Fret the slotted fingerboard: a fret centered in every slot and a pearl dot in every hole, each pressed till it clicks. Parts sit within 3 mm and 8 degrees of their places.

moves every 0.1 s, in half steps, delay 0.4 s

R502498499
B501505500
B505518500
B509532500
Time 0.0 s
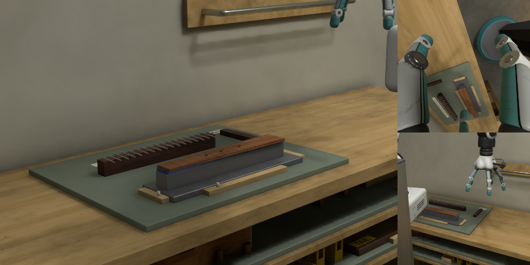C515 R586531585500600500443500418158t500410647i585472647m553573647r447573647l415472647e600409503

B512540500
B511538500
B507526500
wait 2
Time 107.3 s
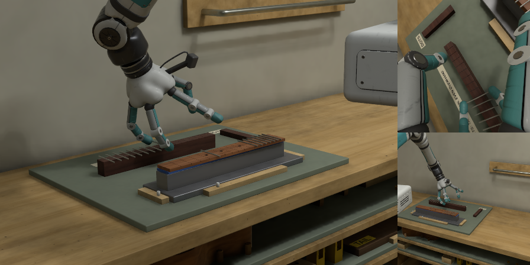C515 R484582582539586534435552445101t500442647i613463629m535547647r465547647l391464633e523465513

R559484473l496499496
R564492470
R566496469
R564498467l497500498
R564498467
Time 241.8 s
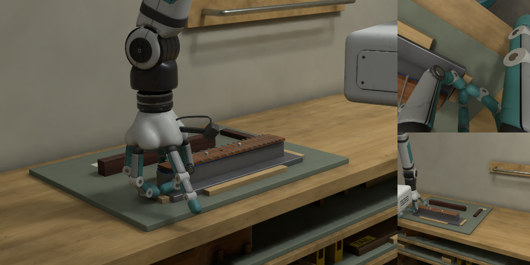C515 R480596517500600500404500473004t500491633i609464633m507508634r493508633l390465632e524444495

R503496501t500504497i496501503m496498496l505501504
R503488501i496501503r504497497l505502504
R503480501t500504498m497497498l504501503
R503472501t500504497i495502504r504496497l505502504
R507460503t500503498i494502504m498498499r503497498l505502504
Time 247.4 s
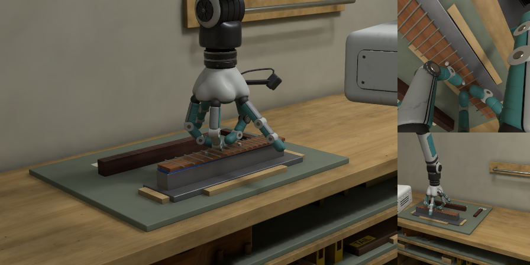C515 R507583547500600500424500435020t500482633i613463629m511515632r489515633l388464629e545433509

R496498493
R488500488
R484508486
R485516488
R493512493
R499508498
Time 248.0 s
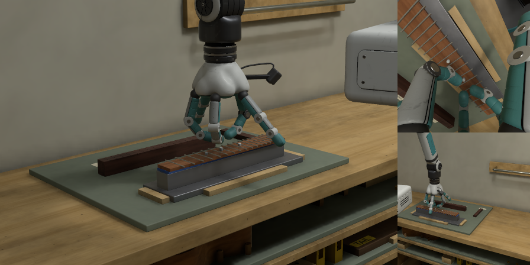C515 R507582546500600500424500435020t500482633i613463629m511515632r489515633l388464629e545432508

R502516499
R502526499
R503526498
R502522496
R502502496t500497506
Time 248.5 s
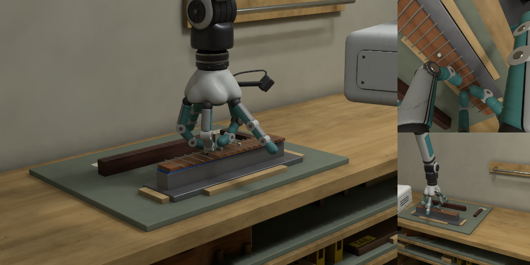C515 R504585544500600500424500435020t500482633i613463629m511515632r489515633l388464629e542434508

R502482496t500496506m500500501
R501472497t500496506
R503470498t500498502
R504480500t500501500
R503492501t500502498
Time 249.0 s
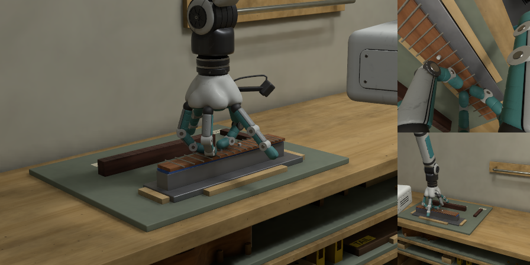C515 R504586544500600500424500435019t500484629i613463629m511515632r489515632l388464629e541436509

hold
hold
R503474501t500499500m501501500r499501500
R506452501t500495500m503504500r497504500
R512446504t500491500m505507500r495506500
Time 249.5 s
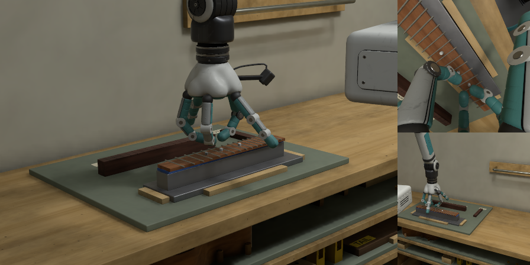C515 R504581544500600500424500435021t500481634i613463629m511515633r489515633l388464629e544432507

R514452508t500489500m506509500r494508500
R515458509t500489502m507510502r493509502
R518464510t500489506m507510506r493510506
R520470514t500489509m506509509r493510509
R522474512t500489512m505507510r495507510
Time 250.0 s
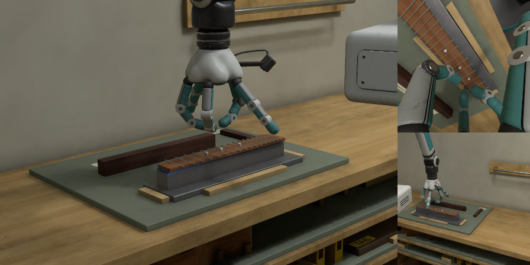C515 R505574544500600500424500435028t500478633i613463629m513518633r487518633l388464629e547427504

R522480512t500489508m506508508r494509508
R522486512t500489504m507510505r493510505
R520492514t500489501m508511503r492511503
R520496514t500488500m508511501r492511501
R522498512t500488500m508510500r493510500
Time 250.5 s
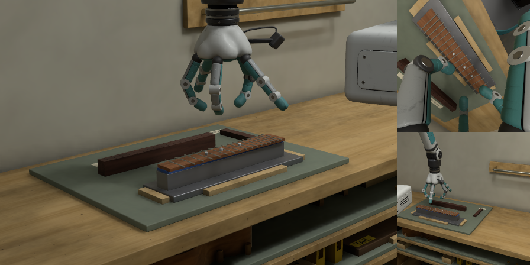C515 R509565547500600500424500435062t500460642i613463629m523531641r477531641l388464629e553422501

R521498511t500490500m506508500r494508500
R521498511
R522498512
R522498512
R522498512
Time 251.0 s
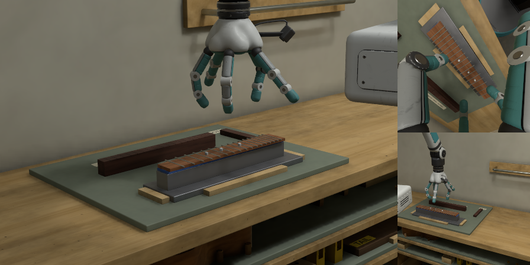C515 R514563551500600500424500435097t500443647i613463629m533546646r467546647l388464629e557421502

R522498512
R519500512
R519500512
R522498512
R521498511
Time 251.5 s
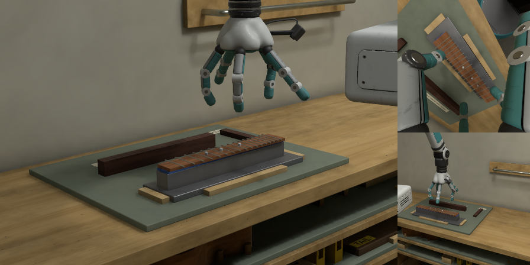C515 R520563554500600500424500435109t500437647i613463629m537550647r463550647l388464629e559421503

R521498511
R518498510
R514498508
R509498504
R506500501
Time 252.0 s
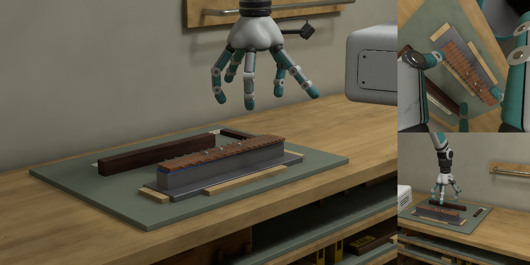C515 R525563558500600500424500435109t500437647i613463629m537550647r463550647l388464629e561421505

hold
R503498501
hold
hold
hold
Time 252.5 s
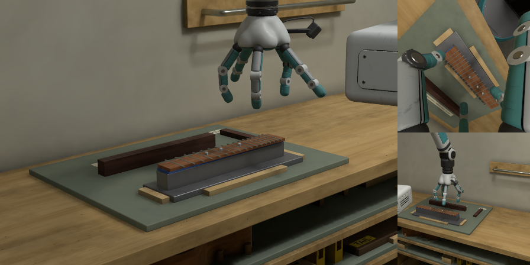C515 R527563560500600500424500435109t500437647i613463629m537550647r463550647l388464629e562421506

hold
hold
hold
hold
hold
